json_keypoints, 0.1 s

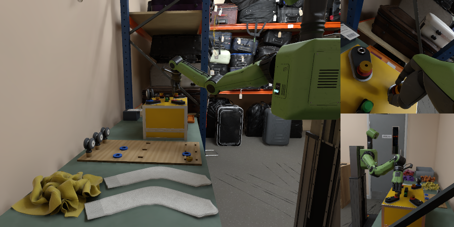R 473 -705 236, 2 0 -100, -5 -100 0, 13, tips 18 28 124, 15 69 125, 7 44 74, -10 40 66. Base. Camera 491 698 391, 1 -98 -20, -100 0 0
{"arm": {"points": [470.7, -704.2, 356.4, 473.5, -687.9, 236.4, 471.9, -721.1, 236.5], "thumb": [18.4, 28.1, 124.0], "index": [15.0, 69.1, 125.1], "middle": [6.7, 43.8, 73.7], "ring": [-9.9, 40.2, 66.3]}, "base": [0.0, 0.0, 0.000]}

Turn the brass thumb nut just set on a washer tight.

{"arm": {"points": [462.8, -700.7, 357.1, 462.9, -682.7, 237.1, 460.2, -718.1, 237.1], "thumb": [15.2, 25.4, 124.1], "index": [14.7, 68.3, 125.1], "middle": [6.6, 43.8, 73.8], "ring": [-9.9, 40.2, 65.9]}, "base": [-0.1, 0.0, 0.000]}
